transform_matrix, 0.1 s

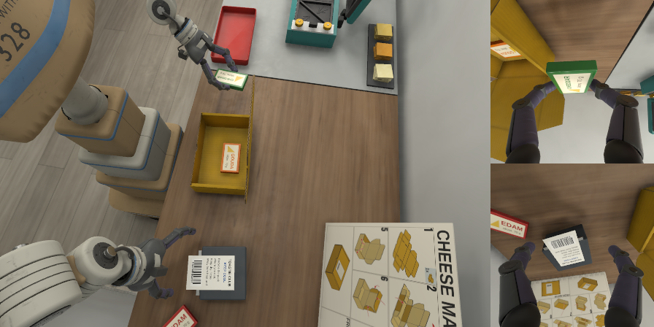R 413 -402 134, 28 4 -96, 19 98 10, 119, tips 0 -68 146, 0 68 146. L 446 104 128, 66 -20 -73, 18 98 -11, 51, tips 0 35 146, 0 -32 147. Base. Camera 567 -358 724, -6 33 -94, 99 13 -2
right matrix: -0.940 0.193 0.280 0.413 0.213 0.976 0.042 -0.402 -0.266 0.100 -0.959 0.134; gripper: 0.119; thumb: 0.000 -0.068 0.146; index: 0.000 0.068 0.146
left matrix: -0.733 0.182 0.655 0.446 0.062 0.977 -0.202 0.104 -0.677 -0.107 -0.728 0.128; gripper: 0.051; thumb: 0.000 0.035 0.146; index: 0.000 -0.032 0.147
base: 0.000 0.000 0.000

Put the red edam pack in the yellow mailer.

right matrix: -0.905 0.356 0.235 0.410 0.361 0.932 -0.023 -0.462 -0.227 0.064 -0.972 0.129; index: 0.000 0.067 0.147
left matrix: -0.725 0.233 0.648 0.432 0.126 0.970 -0.209 0.054 -0.677 -0.070 -0.733 0.124; gripper: 0.036; thumb: 0.000 0.026 0.145; index: 0.000 -0.019 0.144
